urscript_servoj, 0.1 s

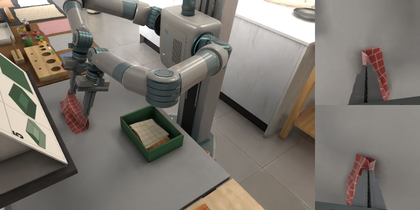R joints 109 30 -110 114 80 -72 -3, 622 -111 848, 34 0 -94, -94 2 -34, 2. L joints 100 26 -98 111 77 -82 -4, 625 66 848, 34 -1 -94, 94 -1 34, 2. Torso joints 548. Base. Camera 826 875 1549, -45 -63 -64, -83 55 4
servoj([1.9043, 0.5165, -1.9248, 1.9887, 1.4000, -1.2497, -0.0508]) # right
rq_move(250) # right
servoj([1.7415, 0.4516, -1.7072, 1.9328, 1.3412, -1.4236, -0.0705]) # left
rq_move(251) # left
set_torso([0.548])
set_base([0.000, 0.000, 0.0000])

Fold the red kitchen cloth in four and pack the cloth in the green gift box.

servoj([1.8853, 0.5236, -1.9560, 2.1228, 1.2254, -1.2606, 0.1215]) # right
rq_move(255) # right
servoj([1.7219, 0.4570, -1.7453, 2.0667, 1.1918, -1.4367, 0.0771]) # left
rq_move(255) # left
set_base([0.000, 0.000, -0.0002])
